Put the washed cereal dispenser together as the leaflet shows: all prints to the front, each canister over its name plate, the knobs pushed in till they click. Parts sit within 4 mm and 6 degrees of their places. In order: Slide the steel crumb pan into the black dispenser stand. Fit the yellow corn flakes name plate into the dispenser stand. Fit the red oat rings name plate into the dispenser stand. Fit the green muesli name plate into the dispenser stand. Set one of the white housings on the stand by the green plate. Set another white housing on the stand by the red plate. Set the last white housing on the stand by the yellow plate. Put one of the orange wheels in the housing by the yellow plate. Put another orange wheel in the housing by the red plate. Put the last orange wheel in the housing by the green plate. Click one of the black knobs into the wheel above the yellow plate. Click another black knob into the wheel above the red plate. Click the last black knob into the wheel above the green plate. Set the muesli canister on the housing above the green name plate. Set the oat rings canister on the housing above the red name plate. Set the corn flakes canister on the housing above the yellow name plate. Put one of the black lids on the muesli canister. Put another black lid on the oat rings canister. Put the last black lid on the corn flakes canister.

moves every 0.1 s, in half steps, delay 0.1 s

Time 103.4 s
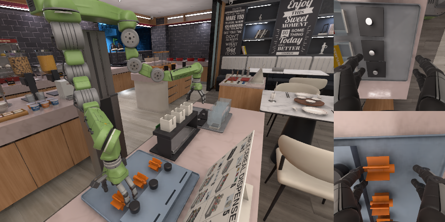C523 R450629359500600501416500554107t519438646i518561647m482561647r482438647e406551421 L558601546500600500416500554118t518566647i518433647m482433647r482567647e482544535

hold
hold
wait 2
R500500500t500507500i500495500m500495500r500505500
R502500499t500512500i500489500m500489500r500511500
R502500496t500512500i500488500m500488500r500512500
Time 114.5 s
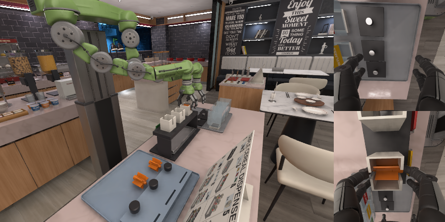C523 R532591488502600499416502554061t519457647i518534647m482550647r482449647e457526466 L558601546500600500416500554118t518566647i518433647m482433647r482567647e482545534

hold
Rt500503500i500496500
Rt500501500i500499500
Rt500499500i500501500m500501500r500499500
Rt500498500i500501500m500502500r500498500
Rt500498500i500502500m500503500r500497500
Rt500497500i500503500m500504500r500496500
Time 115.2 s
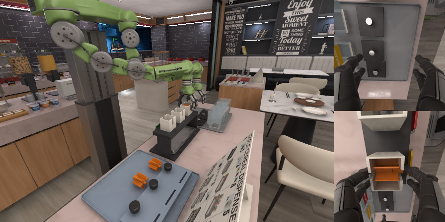C523 R533592488502600499416502554064t519456647i518536647m482551647r482448647e457526466 L559601546500600500416500554118t518566647i518433647m482433647r482567647e482545534

Rt500492500i500510500m500507500r500493500
Rt500487500i500520500m500512500r500488500
Rt500486500i500522500m500513500r500487500
Rm500508500r500492500
Rm500502500r500498500
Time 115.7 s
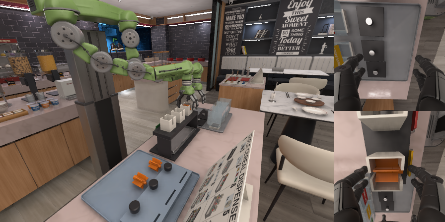C523 R533592488502600499416502554095t519443647i518553647m482563647r482436647e457526466 L558601546500600500416500554118t518566647i518433647m482433647r482567647e482545535

Rm500497500r500503500
R497494499m500496500r500504500
R497484499i500501500m500496500r500504500
R492466495
R484436482
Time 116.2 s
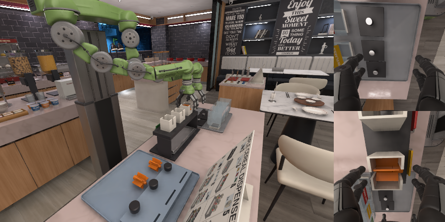C523 R533589488502600499416502554107t519438647i518561647m482562647r482438647e457526466 L559601546500600500416500554118t518566647i518433647m482433647r482567647e482545535

R473424461
R457444435
R444478415
R440496405
R440504405
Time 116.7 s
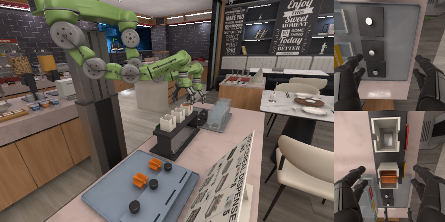C523 R525577476503600499416503554107t519438647i518561647m482561647r482438647e449531459 L558601546500600500416500554118t518566647i518433647m482433647r482567647e482545534

R440506405
R438508406500500504500
R438508406
R440506405
R440506405
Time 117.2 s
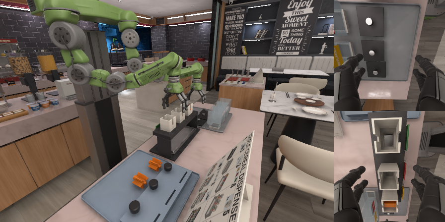C523 R509578451503600500416502554107t519438647i518561647m482561647r482438647e433538447 L558601546500600500416500554118t518566647i518433647m482433647r482567647e482545535

R439508404
R438508406
R438506406
R440506405
R439508404499500503500
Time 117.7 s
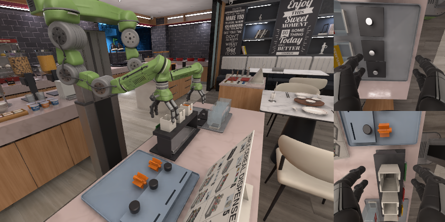C523 R492580423502600500416502554107t519438647i518561647m482561647r482438647e418541438 L558601546500600500416500554118t518566647i518433647m482433647r482567647e482545535

R440508405
R440508405
R438508406
R440516408499500503500
R444530412
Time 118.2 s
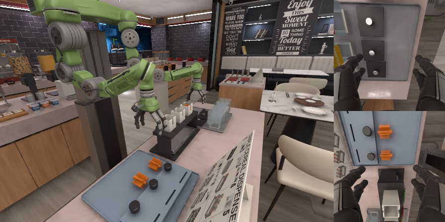C523 R477582398502600501416501554107t519438647i518561647m482561647r482438647e410541433 L558601546500600500416500554118t518566647i518433647m482433647r482567647e482545535

R450550421
R459574439
R471590457
R483602477
R492600491
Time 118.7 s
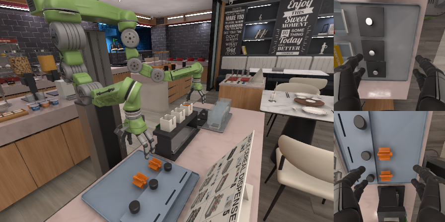C523 R467598382500600501416500554107t519439647i518561647m482561647r482438647e408547430 L558601546500600500416500554118t518566647i518433647m482433647r482567647e482545535

R496586498
R498562501497500499500
R498532501
hold
hold
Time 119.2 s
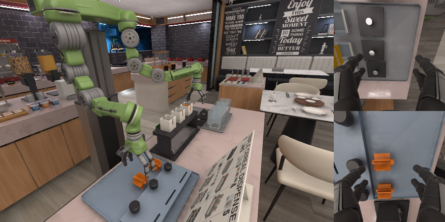C523 R466617381500600500416499554107t519439647i518561647m482561647r482438647e407554430 L558601546500600500416500554118t518566647i518433647m482433647r482567647e482545535

hold
hold
R500500500
R501500502
hold
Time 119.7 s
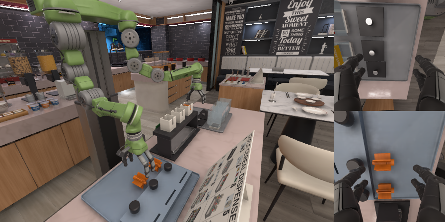C523 R466617381500600500416500554107t519439647i518561647m482561647r482438647e407554431 L558601546500600500416500554118t518566647i518433647m482433647r482567647e482545535

R498500501
hold
hold
R497532499
R496562498500498500500
R494554499
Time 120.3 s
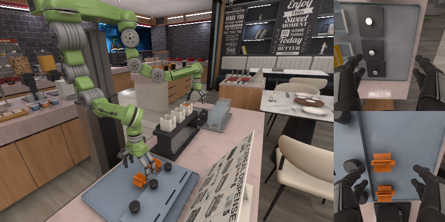C523 R466624381500600500416500554107t519439647i518562647m482561647r482438647e407555430 L558601546500600500416500554118t518566647i518433647m482433647r482567647e482545535

R494524502
R490510506
R488506507
R490508504
R496512500
